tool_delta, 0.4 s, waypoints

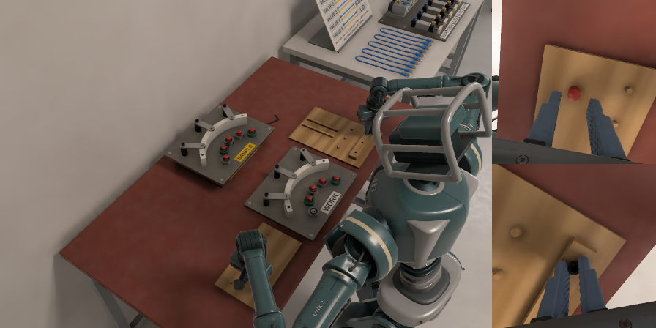R 437 1210 1272, 0 100 0, 99 0 15, 12. L -22 1197 634, 0 100 0, -82 0 57, 30. Base. Camera 1239, -2 74 68, 100 3 0

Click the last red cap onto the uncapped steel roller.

R500500500500500500488 L499501525500500500500 B500500500
